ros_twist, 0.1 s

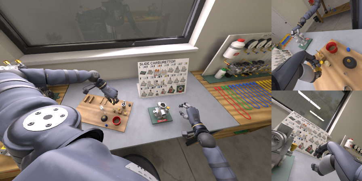R 562 -51 73, 52 49 -70, 64 31 70, 23, tips 15 28 124, 23 65 125, 6 66 125, -10 41 66, -22 39 59. L 345 387 83, -1 0 -100, -16 99 0, 10, tips 15 -34 124, 24 -59 125, 6 -61 126, -10 -42 56, -22 -42 51. Base. Head 32 48. Camera 116 43 633, 56 36 -74, 54 -84 0

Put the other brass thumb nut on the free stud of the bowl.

right_twist: {linear: {x: 0.000, y: 0.000, z: 0.000}, angular: {x: 0.00, y: 0.00, z: 0.00}}
right_gripper: {position: 0.023}
right_thumb: {thumb_x: 0.000, thumb_y: 0.000, thumb_z: 0.000}
right_index: {index_x: 0.000, index_y: 0.000, index_z: 0.000}
right_middle: {middle_x: 0.000, middle_y: 0.000, middle_z: 0.000}
right_ring: {ring_x: 0.000, ring_y: 0.000, ring_z: 0.000}
right_little: {little_x: 0.000, little_y: 0.000, little_z: 0.000}
left_twist: {linear: {x: 0.076, y: -0.083, z: 0.020}, angular: {x: 0.01, y: 0.02, z: 0.71}}
left_gripper: {position: 0.000}
left_thumb: {thumb_x: 0.000, thumb_y: 0.000, thumb_z: 0.000}
left_index: {index_x: 0.000, index_y: 0.000, index_z: 0.000}
left_middle: {middle_x: 0.000, middle_y: 0.000, middle_z: 0.000}
left_ring: {ring_x: 0.000, ring_y: 0.000, ring_z: 0.000}
left_little: {little_x: 0.000, little_y: 0.000, little_z: 0.000}
cmd_vel: {linear: {x: 0.000, y: 0.000}, angular: {z: 0.00}}
head: {pan: 0.00, tilt: 0.00}
